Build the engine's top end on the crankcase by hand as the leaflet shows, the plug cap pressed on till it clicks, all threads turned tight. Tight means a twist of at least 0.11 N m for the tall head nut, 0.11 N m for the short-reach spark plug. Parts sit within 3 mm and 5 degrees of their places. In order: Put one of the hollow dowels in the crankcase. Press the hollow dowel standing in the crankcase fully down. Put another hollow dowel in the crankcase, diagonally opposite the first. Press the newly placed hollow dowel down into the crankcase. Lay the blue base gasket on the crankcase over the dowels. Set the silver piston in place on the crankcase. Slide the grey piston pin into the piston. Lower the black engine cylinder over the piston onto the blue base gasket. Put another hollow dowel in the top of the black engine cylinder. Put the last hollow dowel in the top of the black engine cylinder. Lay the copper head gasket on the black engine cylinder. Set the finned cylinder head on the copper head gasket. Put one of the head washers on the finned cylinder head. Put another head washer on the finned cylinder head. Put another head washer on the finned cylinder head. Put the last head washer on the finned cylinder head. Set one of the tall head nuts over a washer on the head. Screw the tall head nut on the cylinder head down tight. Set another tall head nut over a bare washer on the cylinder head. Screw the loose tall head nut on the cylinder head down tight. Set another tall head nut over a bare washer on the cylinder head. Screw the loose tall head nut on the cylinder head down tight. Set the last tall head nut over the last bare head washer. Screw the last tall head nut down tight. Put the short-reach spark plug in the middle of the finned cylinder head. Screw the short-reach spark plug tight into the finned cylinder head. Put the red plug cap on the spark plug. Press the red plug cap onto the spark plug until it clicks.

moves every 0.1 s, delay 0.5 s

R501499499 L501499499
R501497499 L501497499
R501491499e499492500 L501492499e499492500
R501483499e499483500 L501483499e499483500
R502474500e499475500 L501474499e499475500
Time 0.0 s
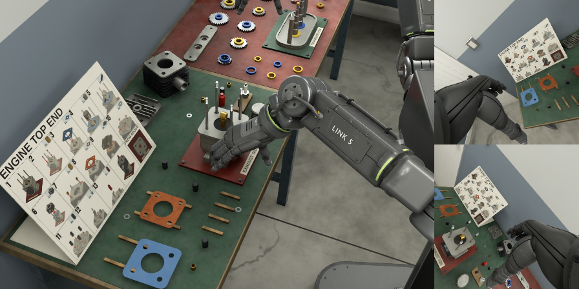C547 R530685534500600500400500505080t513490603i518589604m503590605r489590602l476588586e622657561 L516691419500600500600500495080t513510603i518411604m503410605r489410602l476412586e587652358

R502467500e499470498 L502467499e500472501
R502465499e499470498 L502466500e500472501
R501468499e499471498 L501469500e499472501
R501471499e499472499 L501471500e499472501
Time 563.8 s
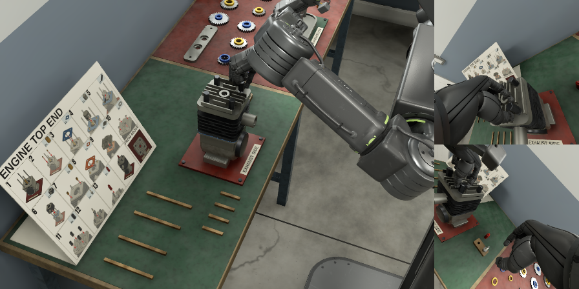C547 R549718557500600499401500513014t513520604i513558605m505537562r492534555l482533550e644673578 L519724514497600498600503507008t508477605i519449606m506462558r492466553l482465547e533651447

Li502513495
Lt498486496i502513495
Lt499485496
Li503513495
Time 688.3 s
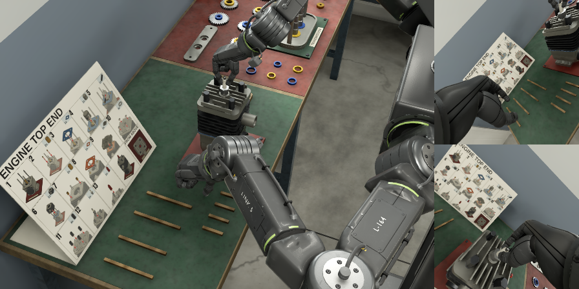C547 R509719510497600498410498543000t512530604i513548605m506538553r492534548l482535543e581650553 L495718424500600500579500439014t513480605i513442606m505464562r492466556l482467550e548675342

R503499501500509500500t502507498i501492497
hold
Rt500509497i501491497
Rt500511496i502489496
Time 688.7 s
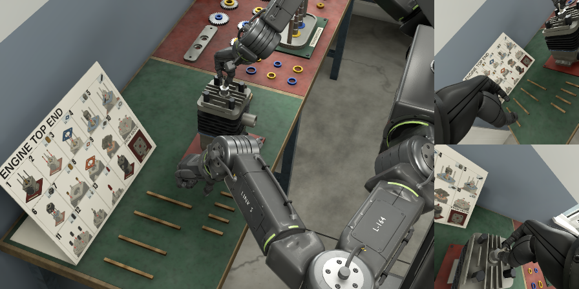C547 R509719509496600498445499583000t513530604i513548605m506538553r492535548l482535543e574642538 L495718424500600500579500439014t513480605i513442606m505464562r492466556l482467550e548675342

R502499500t500512496i502488496
Rt500511496i502488495
hold
hold
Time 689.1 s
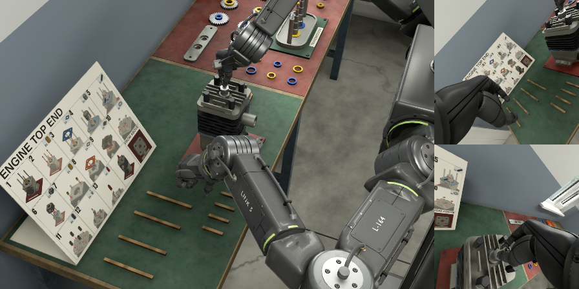C547 R509719510495600498461500592000t515530605i514548605m506538553r491536547l482535543e572641533 L495718424500600500579500439014t513480605i513442606m505464562r492466556l482467550e548675342

Rt500508497i501491497
Rt500502499i500498499
Rt500499500i500501500
Rt500499500i500501500
R502499501t500498500i500501500
Rt500498500i500502500
Rt500496500i500504500
Rt500497500
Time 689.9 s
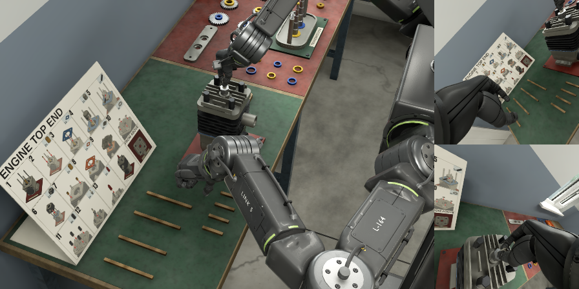C547 R509719509495600499462500592000t514530604i514549605m506538553r491536547l482535543e572641533 L495718424500600500579500439014t513480605i513442606m505464562r492466556l482467550e548675342

Rt499498500i499502500m500499504r500499503l500499502
Rt499499500m500500505l500499504
R502500500500496500500t499499500m500500505r500498504l500498504
R502500501501479500500t499499500i499500500m500500502r500499504l500500502
R502499501501460500500m500500502r500500504l501499502
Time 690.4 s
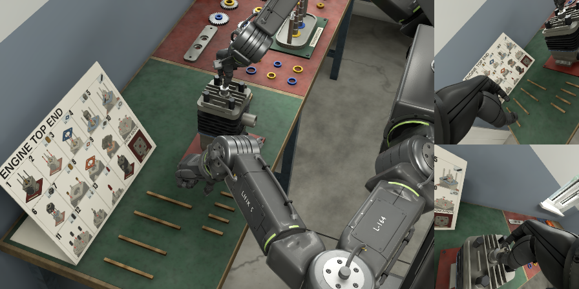C547 R509719510496600498461500592006t514527604i514553606m506538553r491536547l482535543e572641533 L495718424500600500579500439014t513480605i513442606m505464562r492466556l482467550e548675342

R502499501502446501500m500500502r500500503l501499502e525498535
R502499501502440501500
R502499500502438501500m500500502r500500501l500500501e529516548
R502499500502437501500r500500501
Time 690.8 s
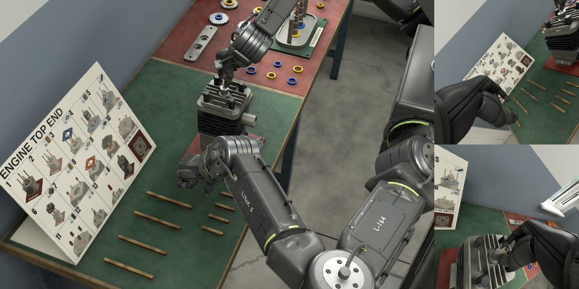C547 R509719509496600498460500592007t514525604i513554606m506537558r491534551l482533546e572641533 L495718424500600500579500439014t513480605i513442606m505464562r492466556l482467550e548675342

R502499500502437502500m500500502l500501501
R502499501502438502500e523527536
R501498501502439503500
R500498501502440503500e510545529
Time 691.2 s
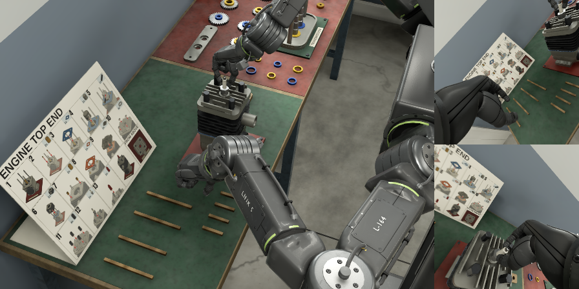C547 R509719510497600498416498554008t513525604i513554606m506537560r491534555l482532549e579641543 L495718424500600500579500439014t513480605i513442606m505464562r492466556l482467550e548675342

R499498502501439503500
R500499502501438502500
R500499502500437502500
R501499500500437502500
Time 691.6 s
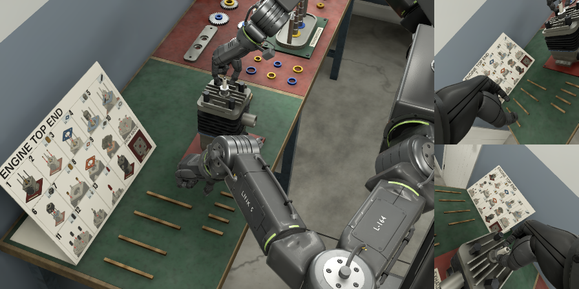C547 R510719509499600499401498486008t513525604i513554606m506537562r491534555l482533550e587648557 L495718424500600500579500439014t513480605i513442606m505464562r492466556l482467550e548675342

R502499499500436502500e467526479
R502499499501440501500
R502499499500456501500
R501500499500475501500
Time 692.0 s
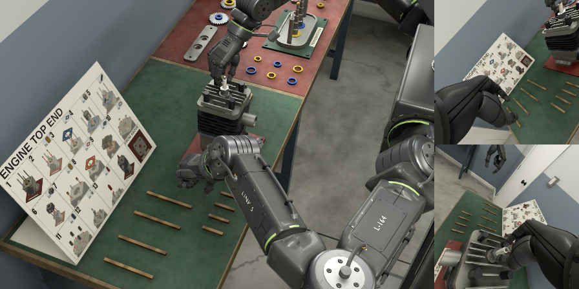C547 R509719510498600501432499427008t513525604i513554606m506537562r491534555l482533550e588663565 L495718424500600500579500439014t513480605i513442606m505464562r492466556l482467550e548675342

hold
R502500501
hold
hold
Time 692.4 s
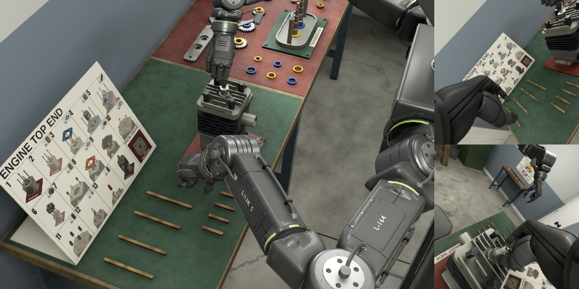C547 R509719510496600499494499400008t513525604i513554606m506537562r491534555l482533550e580673560 L495718424500600500579500439014t513480605i513442606m505464562r492466556l482467550e548675342

hold
Rt500502500i501496500
Rt500504500i501494500
Rt500504500i501494500
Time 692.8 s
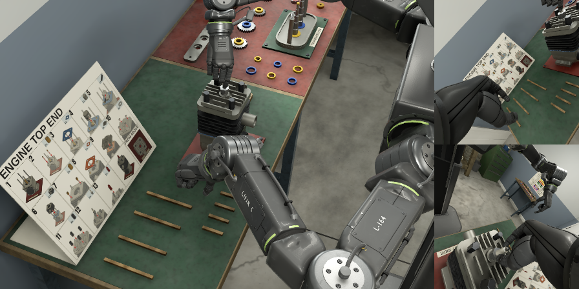C547 R509719510496600498509499400008t513525604i513554606m506537562r491534555l482533550e576675557 L495718424500600500579500439014t513480605i513442606m505464562r492466556l482467550e548675342

Rt499504500i500494500
Rt500504500i500499499
Rt500502499i501495498
Rt501509497i502488496m500500499r500500499l500500499
Rt501515494i503482493m500500497r500500497l501500498
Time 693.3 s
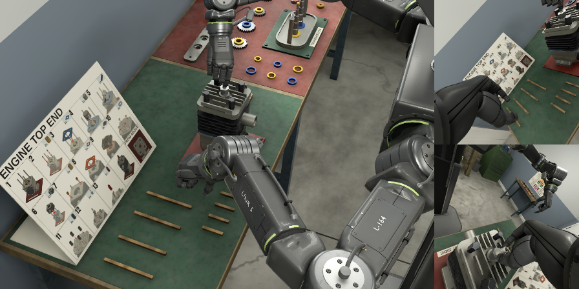C547 R509719510496600498509499400004t513527604i513550606m506537562r491534555l482533550e576675557 L495718424500600500579500439014t513480605i513442606m505464562r492466556l482467550e548675342

R502499501500503500500t502517494i504480492
R502499501500514500500m500500497l501500498
R502499501499528500500m500500497r500500498l501500498e517492515
R502499501498538499500t502517493r500500498
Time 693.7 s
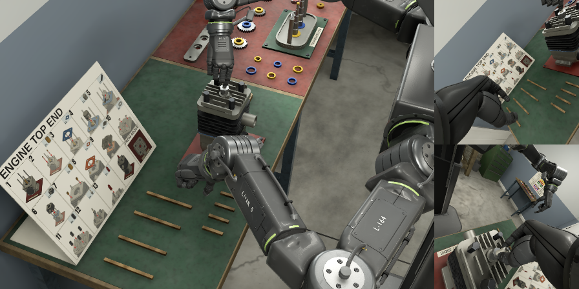C547 R509719510496600498509499400001t513529604i513549606m506537562r491534555l482533550e576675557 L495718424500600500579500439014t513480605i513442606m505464562r492466556l482467550e548675342

R502499501498543499500m500500497r500500498l500500498
R501500501498545500500e523482515
R501499501498545500500m500500498r500500498l500500498
R501499501497545500500m500500498r500500498e518467505
R501499501497545500500
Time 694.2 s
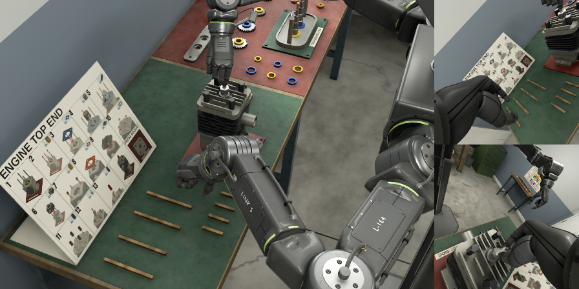C547 R509719509496600499496499400000t513530604i513547606m506537558r492534552l483533547e578674559 L495718424500600500579500439014t513480605i513442606m505464562r492466556l482467550e548675342

R502499501497545500500
R502499501497545500500t504517494m500501498r500501499l500501499e504460487
R502499501497545500500e499471486
R502499501498545500500
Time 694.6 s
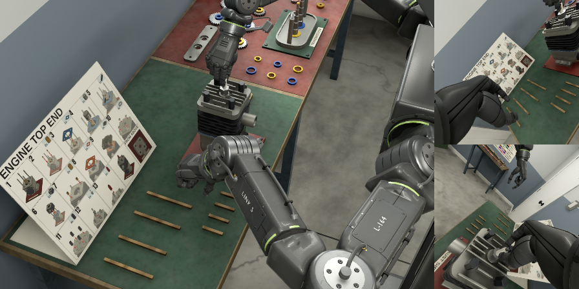C547 R509719510497600500449498414000t511530604i513547606m506537555r492533550l482533545e586668564 L495718424500600500579500439014t513480605i513442606m505464562r492466556l482467550e548675342

R502499501498546500500
R502499501498546500500t505517494r500501499l500501499
R502499500498546500500
R502499500498546500500e479492477
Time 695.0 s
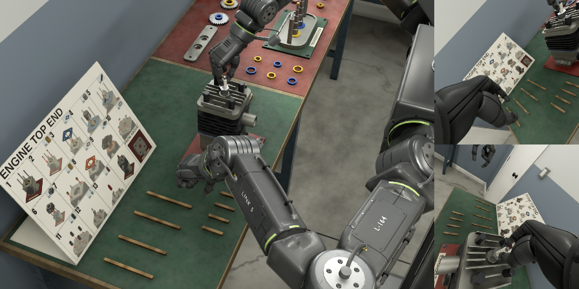C547 R509719510497600499413497450000t511530604i513547606m506538553r492534549l482533544e589655562 L495718424500600500579500439014t513480605i513442606m505464562r492466556l482467550e548674342

R502499500498546500500
R502499500499546500500r499501499e476489468
R502499500499546499500e476490465
R502499500499545499500e477487460
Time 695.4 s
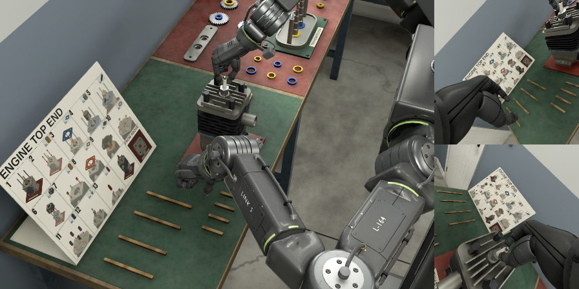C547 R509719510497600498400497492000t511530604i513547606m506538552r492534548l482534543e587649558 L495718424500600500579500439014t513480605i513442606m505464562r492466556l482467550e548675342

R502499500498545499500e478484455
R502499499498543499500
R502499499499532500500
Rt506518493i503483492
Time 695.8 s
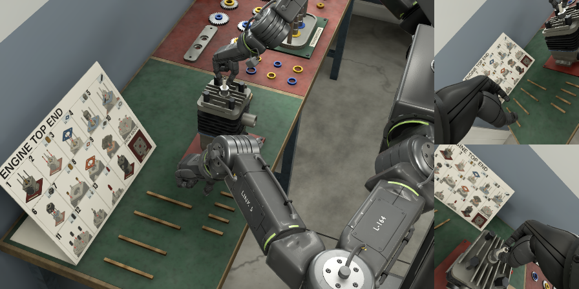C547 R509719510496600497412498548000t512530604i513547606m506538552r492535547l482535542e581646550 L495718424500600500579500439014t513480605i513442606m505464562r492466556l482467550e548675342

hold
hold
hold
Rt506517493i499482492
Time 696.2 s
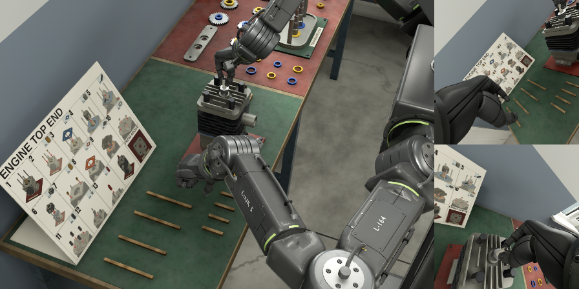C547 R509719510496600497446500584000t511530604i513547606m506538552r491536547l482535542e574642537 L495718424500600500579500439014t513480605i513442606m505464562r492466556l482467550e548674342

Rt503509497i498490496
Rt501500500i501500500
Rt500499500i503500500
Rt501498500i502501500
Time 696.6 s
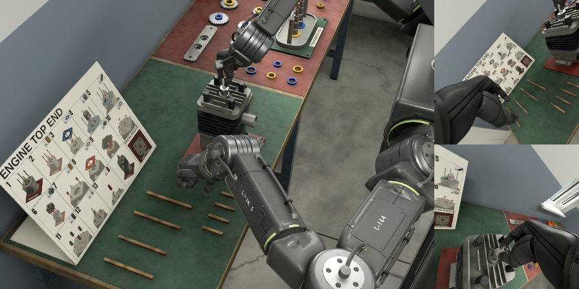C547 R509719510496600498460500592000t512530604i518546606m506538552r491536547l482535542e572642534 L495718424500600500579500439014t513480605i513442606m505464562r492466556l482467550e548674342

Rt500498500i501501500
Rt500497500i500503499
Rt500497500i498505499m500499504r500499503l501498502
Ri496505499m500499505l501498505
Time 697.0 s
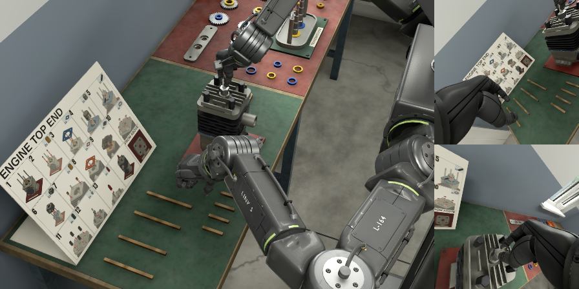C547 R509719510496600498460500592001t512530604i516548606m506538552r491536547l482535542e572642534 L495718424500600500579500439014t513480605i513442606m505464562r492466556l482467550e548674342

Ri497503500m500500505r500499506l500499503
Rt501499500i498501500m499500505r500499503l500500505
R501499501500490500500i498500500m499500504r500500502e504497503
R501499501501471500500m500499504r500500502
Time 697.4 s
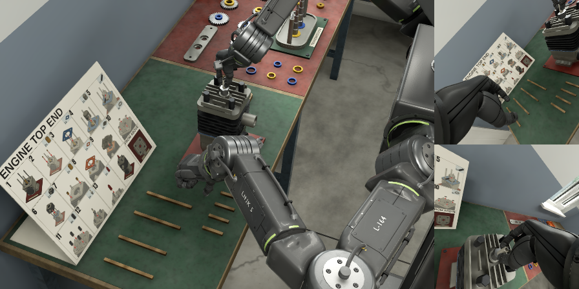C547 R509719509496600498460500592004t512527604i518550606m506538552r491536547l482535542e572642534 L495718424500600500579500439014t513480605i513442606m505464562r492466556l482467550e548674342

R501499502502454501500m500500502
R502500501502443501500m500500501r500500502
R503499501502439501500m500500501e528514548
R503499500502438501500
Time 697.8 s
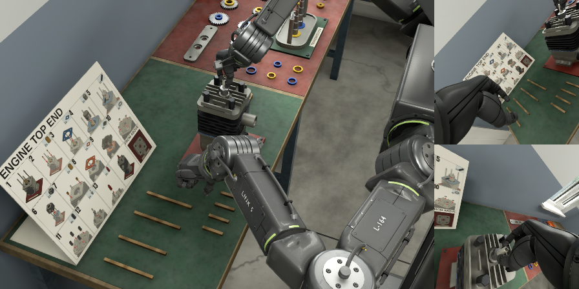C547 R509719509496600498460500592008t512525604i515554605m506537558r491534552l482533547e572642534 L495718424500600500579500439014t513480605i513442606m505464562r492466556l482467550e548674342

R502499500502438502500r500500501
R501499501502438502500e525526539
R501499501502438502500
R501499501502439503500e514538530
